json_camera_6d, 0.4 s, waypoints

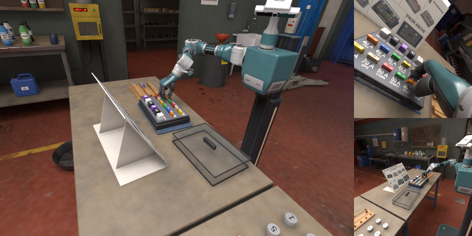R -61 -119 1100, -11 85 52, -88 16 -44, 3, tips 15 37 124, 24 55 125, 5 55 125, -10 43 56, -22 42 51. Base. Camera 545, 5 -85 -53
{"arm": {"position": [-0.061, -0.119, 1.100], "rotation": [0.461, 0.506, -0.729, -0.881, 0.162, -0.444], "gripper": 0.003, "thumb": [0.015, 0.037, 0.124], "index": [0.024, 0.055, 0.125], "middle": [0.005, 0.055, 0.125], "ring": [-0.010, 0.043, 0.056], "little": [-0.022, 0.042, 0.051]}, "base": [0.000, 0.000, 0.000]}

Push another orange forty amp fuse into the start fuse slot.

{"arm": {"position": [-0.060, -0.113, 1.105], "rotation": [0.460, 0.501, -0.733, -0.883, 0.174, -0.435], "gripper": 0.000, "thumb": [0.017, 0.052, 0.118], "index": [0.022, 0.048, 0.122], "middle": [0.005, 0.048, 0.121], "ring": [-0.010, 0.042, 0.056], "little": [-0.021, 0.041, 0.051]}, "base": [0.000, 0.000, 0.000]}
